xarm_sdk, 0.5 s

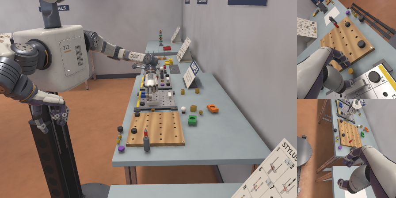R 295 -381 255, 0 0 -100, 26 97 0, 39, tips 15 20 124, 24 74 126, 6 74 125, -10 40 66, -22 39 59. L 377 315 73, 0 0 -100, -27 96 1, 34, tips 15 -23 124, 24 -71 126, 6 -72 126, -10 -39 65, -22 -40 58. Base. Camera 792 -872 589, -31 87 -39, 95 31 -5
right.set_servo_cartesian([294.6, -381.0, 254.6, 179.8, -0.2, 165.1])
right.set_gripper_position(349)
right.move_thumb(15.2, 19.6, 124.2)
right.move_index(24.0, 74.1, 125.6)
right.move_middle(6.5, 73.9, 125.0)
right.move_ring(-10.0, 40.2, 66.1)
right.move_little(-21.6, 39.5, 59.4)
left.set_servo_cartesian([376.9, 314.5, 72.9, 179.7, -0.1, -164.2])
left.set_gripper_position(301)
left.move_thumb(14.9, -22.6, 124.5)
left.move_index(23.6, -71.5, 125.6)
left.move_middle(6.3, -71.6, 125.5)
left.move_ring(-9.8, -39.3, 65.0)
left.move_little(-21.8, -39.6, 57.8)
base.move(0.0, 0.0, 0.0)

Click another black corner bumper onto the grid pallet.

right.set_servo_cartesian([294.8, -381.3, 254.5, 179.7, -0.2, 165.2])
right.move_thumb(15.3, 19.5, 124.2)
right.move_index(23.3, 74.1, 125.7)
right.move_middle(6.6, 74.5, 124.9)
right.move_ring(-10.1, 40.2, 66.2)
right.move_little(-21.4, 39.7, 59.1)
left.set_servo_cartesian([341.3, 206.5, 74.5, 180.0, -0.2, -163.7])
left.set_gripper_position(391)
left.move_thumb(15.0, -17.1, 124.4)
left.move_index(23.6, -76.5, 125.6)
left.move_middle(6.2, -76.6, 125.5)
left.move_ring(-9.8, -39.8, 65.9)
left.move_little(-20.8, -39.6, 59.4)
